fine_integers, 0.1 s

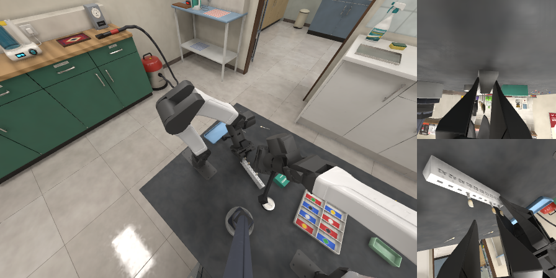R 194 79 87, 31 50 -81, -65 73 20, 30. L 219 154 23, -13 -73 -68, 95 -27 12, 23. Camera -110 52 634, 39 41 -82, 72 -69 0
19353,7884,8749,-8505,24609,5281,2957,21865,15429,2302,19947,14245,-7691,2262

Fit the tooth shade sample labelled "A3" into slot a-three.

19689,8683,8555,-9881,23556,5844,2948,21867,15448,2306,19955,14252,-7687,1262
